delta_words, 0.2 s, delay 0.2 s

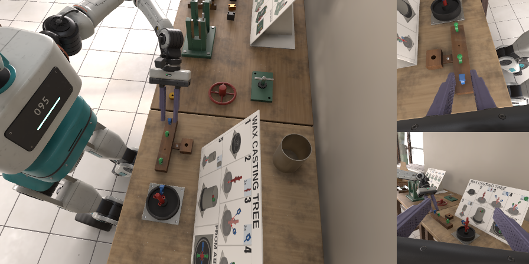R -393 499 26, 81 7 59, 58 7 -81, 128. L -131 738 447, -10 75 -65, -99 0 14, 32. Base. Camera 794, -3 88 47, 100 4 0

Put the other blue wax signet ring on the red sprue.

L down 4 near 2 tipaway 0 B500500500
